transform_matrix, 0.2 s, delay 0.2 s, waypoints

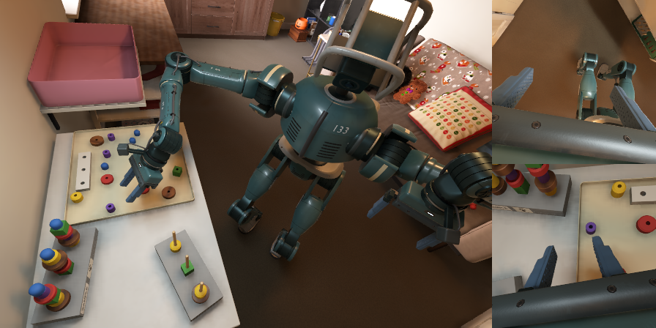R 572 -349 128, 59 -25 -77, -38 -93 1, 52. L 300 292 320, 0 0 -100, 0 -100 0, 110. Base. Camera 753 79 778, -60 -26 -76, -57 80 17
right matrix: 0.712 -0.378 0.592 0.572 -0.286 -0.926 -0.247 -0.349 0.642 0.006 -0.767 0.128; gripper: 0.052
left matrix: 1.000 0.000 0.000 0.300 0.000 -1.000 -0.001 0.292 0.000 0.001 -1.000 0.320; gripper: 0.110
base: 0.000 0.000 0.000

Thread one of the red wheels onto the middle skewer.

right matrix: 0.707 -0.393 0.588 0.564 -0.298 -0.920 -0.256 -0.441 0.641 0.005 -0.767 0.098
left matrix: 1.000 0.000 0.001 0.300 0.000 -1.000 0.000 0.292 0.001 0.000 -1.000 0.320
